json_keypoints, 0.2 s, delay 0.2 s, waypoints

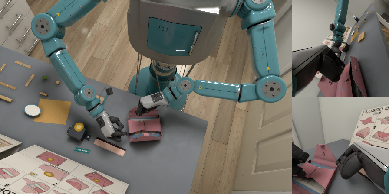R 520 -108 871, -4 72 -69, 95 24 21, 0, tips 21 44 80, 17 47 124, 6 44 74. L 430 -63 886, 39 -28 -88, -37 82 -43, 0, tips 21 -44 80, 17 -47 124, 6 -43 75. Base. Camera 718 -28 1733, -40 -3 -92, -19 98 5
{"right": {"points": [524.4, -194.3, 953.3, 510.7, -110.0, 868.5, 529.6, -105.2, 872.6], "thumb": [20.9, 43.7, 80.3], "index": [17.4, 46.7, 124.2], "middle": [6.4, 43.6, 74.1]}, "left": {"points": [383.4, -29.0, 991.4, 426.3, -54.9, 881.9, 433.8, -71.3, 890.5], "thumb": [21.1, -43.7, 80.4], "index": [17.3, -47.0, 124.2], "middle": [6.3, -43.1, 74.5]}, "base": [0.0, 0.0, 0.000]}

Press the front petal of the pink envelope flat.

{"right": {"points": [481.5, -186.7, 933.5, 482.5, -102.7, 847.2, 500.3, -97.6, 854.7], "thumb": [21.4, 44.8, 81.1], "index": [16.9, 48.4, 125.0], "middle": [6.5, 43.6, 74.0]}, "left": {"points": [320.6, -11.4, 994.4, 369.8, -22.7, 885.1, 381.5, -36.5, 893.6], "thumb": [21.6, -44.0, 80.1], "index": [17.3, -46.1, 123.7], "middle": [6.0, -43.8, 75.3]}}
